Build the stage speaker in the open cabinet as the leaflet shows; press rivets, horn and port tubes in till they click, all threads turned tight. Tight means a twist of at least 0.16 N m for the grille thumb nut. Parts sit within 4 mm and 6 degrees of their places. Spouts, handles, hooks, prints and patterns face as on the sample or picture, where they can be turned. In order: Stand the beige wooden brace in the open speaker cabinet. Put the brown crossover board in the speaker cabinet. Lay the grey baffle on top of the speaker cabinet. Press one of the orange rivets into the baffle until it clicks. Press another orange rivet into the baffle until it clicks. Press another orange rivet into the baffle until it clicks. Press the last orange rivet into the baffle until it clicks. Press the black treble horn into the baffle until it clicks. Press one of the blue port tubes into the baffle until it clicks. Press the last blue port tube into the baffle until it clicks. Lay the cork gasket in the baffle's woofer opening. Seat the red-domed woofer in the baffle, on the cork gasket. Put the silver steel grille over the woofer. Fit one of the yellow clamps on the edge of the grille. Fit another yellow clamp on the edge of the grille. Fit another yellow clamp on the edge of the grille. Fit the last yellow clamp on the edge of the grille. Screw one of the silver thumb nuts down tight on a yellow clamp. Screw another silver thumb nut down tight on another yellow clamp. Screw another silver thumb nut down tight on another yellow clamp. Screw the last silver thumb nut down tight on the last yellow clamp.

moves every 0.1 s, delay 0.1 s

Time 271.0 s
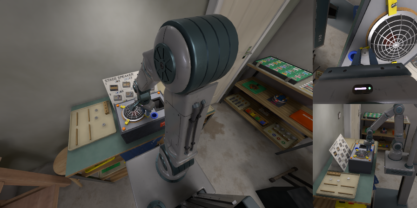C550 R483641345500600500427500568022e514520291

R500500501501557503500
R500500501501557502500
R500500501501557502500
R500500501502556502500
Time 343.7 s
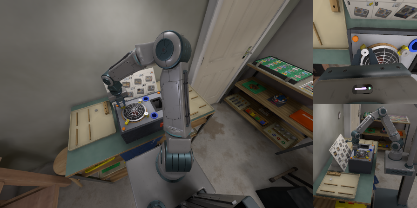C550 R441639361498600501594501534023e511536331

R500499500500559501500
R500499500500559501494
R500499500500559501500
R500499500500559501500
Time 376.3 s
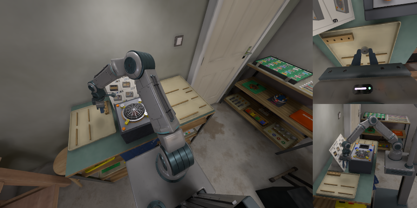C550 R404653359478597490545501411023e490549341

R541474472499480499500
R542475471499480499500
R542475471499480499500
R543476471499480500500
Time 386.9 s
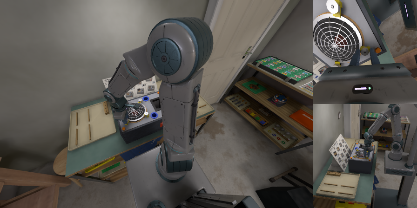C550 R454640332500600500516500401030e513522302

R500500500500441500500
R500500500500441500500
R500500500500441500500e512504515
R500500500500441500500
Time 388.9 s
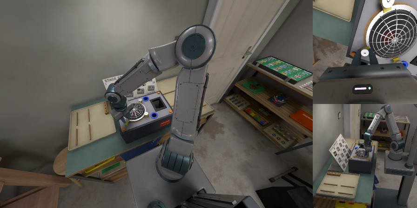C550 R454640332499600499578501563023e525529321

R500499500500559500500
R500499500500559500500
R500499500500559500500
R500499500500559499500
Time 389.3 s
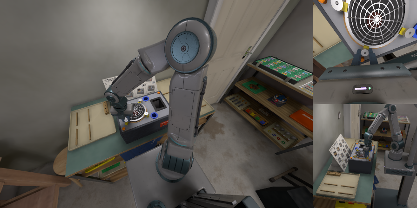C550 R454640332499600500599501484023e518524309

R500499500500558499500
R499499500500558500500
R499499500500559500500
R499499500500559499500
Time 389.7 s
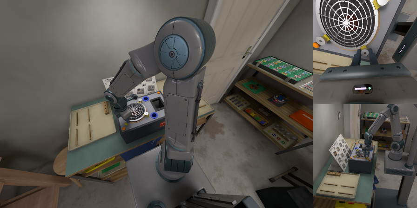C550 R454640332499600500556501417023e513522302

R499499500500559500500
R499499500500559500500
R499499500500559500500
R499499500500558500500
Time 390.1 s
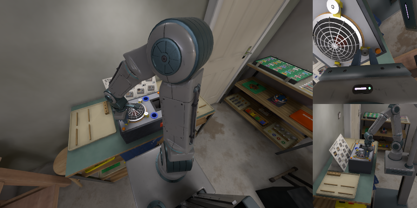C550 R454640332500600500476500403023e511522299

R499499501499558500500
R499499501500559500500
R499499501500559500500
R499499501500559500500
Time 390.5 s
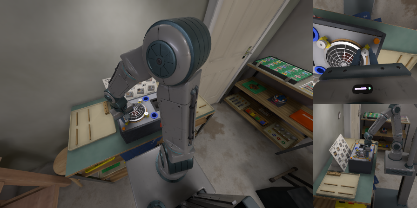C550 R454640332500600500412500452023e509522298

R500499501500558500500
R500499501500559500500
R500499501500559500500
R500499501500559500500
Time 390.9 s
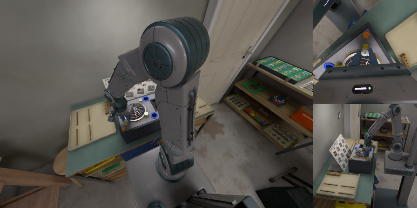C550 R454640332500600499405500532023e508522297

R500499501500559500500
R500499501500559500500
R500499501500558500500
R501499501500558500500
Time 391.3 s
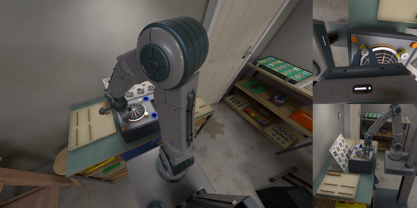C550 R454640332499600499460501592023e507522295

R501499500500555500500
R501499500500536500500
R501499500500515500500
hold
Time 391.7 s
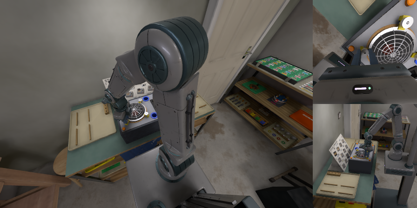C550 R454640332499600499521501598023e507521294

hold
R501499500500477500510
R501499500500454500507e504501505
R501499500500442500500
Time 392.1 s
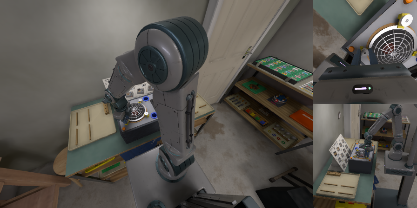C550 R454640332499600499502501600033e508521295

R500500500500441500500
R500500500500441500500
R500500500500441500500
R500500500500441500500
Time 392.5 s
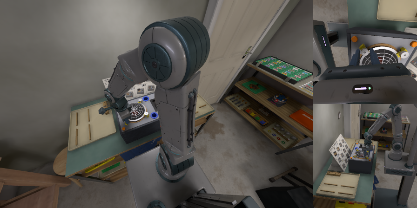C550 R454640332499600499428500569030e509522296

R500500500500441500500
R500500500500441500500
R500500500500441500500
R500500500500441500500
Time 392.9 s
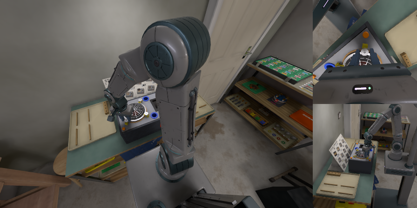C550 R454640332500600499400500493030e509522298

R500500500500441500500
R500500500500441500500
R501500500500441500500e505501507
R501500500500441500500
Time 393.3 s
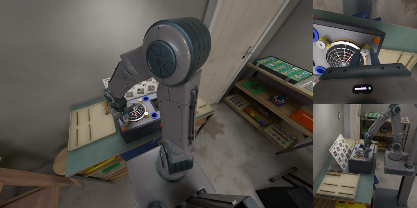C550 R454640332500600500438500422030e511522299

R500500500500442500500
R499500500500442500500
R500500500500441500500
R501500500500441500500
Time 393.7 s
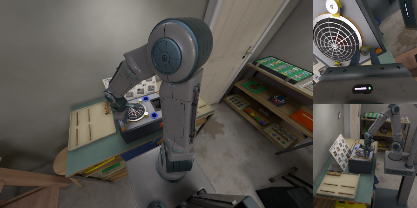C550 R454640332500600500515500401030e513522302

R501500500500441500500
R500500500500441500500e510503513
R499500501500441500500
R500500501500442500500
